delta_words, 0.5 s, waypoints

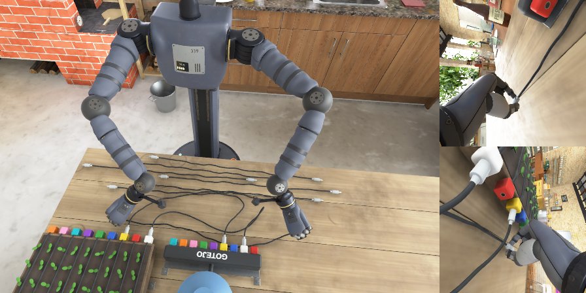R -394 968 396, -54 82 22, -40 -2 -92, 3, tips 15 34 124, 15 60 126, 7 44 65, -10 42 58, -22 41 53. L 307 947 335, 58 82 1, -6 3 100, 2, tips 14 -36 124, 16 -60 126, 7 -45 65, -10 -42 58, -22 -41 53. Base. Camera 990, 0 79 61, 100 -1 0

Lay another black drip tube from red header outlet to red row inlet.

R left 50 up 15 away 17 ccw 13 close 2t500504499i501494499m500500503r500500502l500500501 L left 85 up 36 away 23 tipnear 2 cw 20 tipright 2 close 2t501493498i501507498m500501501r500500500l500500500 B500500500
